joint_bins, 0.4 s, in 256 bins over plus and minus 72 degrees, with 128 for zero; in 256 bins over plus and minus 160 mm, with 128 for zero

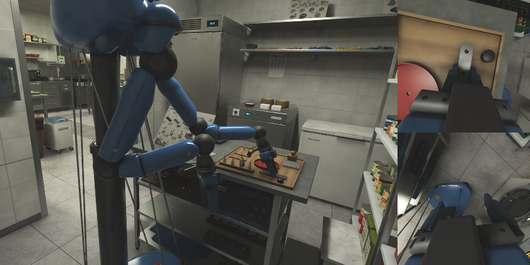R joints 0 -31 140 0 -100 -4, 269 -216 918, 15 0 -99, 8 -100 1, 94. L joints -9 30 64 16 -70 -35, 682 62 888, 35 -31 -88, -67 -74 0, 29. Torso joints 735. Base. Camera 74 -943 1383, 18 95 -26, 98 -18 5

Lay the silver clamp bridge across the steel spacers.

128 128 128 128 128 128 255 131 124 156 126 105 135 0 128 128 128 128
